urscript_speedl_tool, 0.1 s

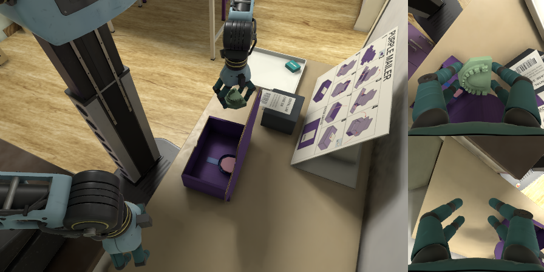R -165 553 123, 0 100 0, -15 0 99, 44, tips 19 -30 131, 19 30 131, -19 30 131, -19 -30 131. L 65 606 557, 0 100 0, 93 0 36, 45, tips 19 31 131, 19 -31 131, -19 -35 131, -19 33 131. Base. Camera 1535, -4 83 56, 100 5 0

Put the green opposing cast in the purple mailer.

speedl(in_tool([0.002, -0.003, 0.001, 0.00, 0.00, 0.00]), a=5) # right
rq_move(155) # right
set_thumb([0.000, 0.000, 0.000]) # right
set_index([0.000, 0.000, 0.000]) # right
set_middle([0.000, 0.000, 0.000]) # right
set_ring([0.000, 0.000, 0.000]) # right
speedl(in_tool([-0.181, -0.077, 0.031, 0.01, 0.00, 1.36]), a=5) # left
rq_move(185) # left
set_thumb([0.000, 0.000, 0.000]) # left
set_index([0.000, 0.000, 0.000]) # left
set_middle([0.000, 0.000, 0.000]) # left
set_ring([0.000, 0.000, 0.000]) # left
set_base([0.000, 0.000, 0.00])
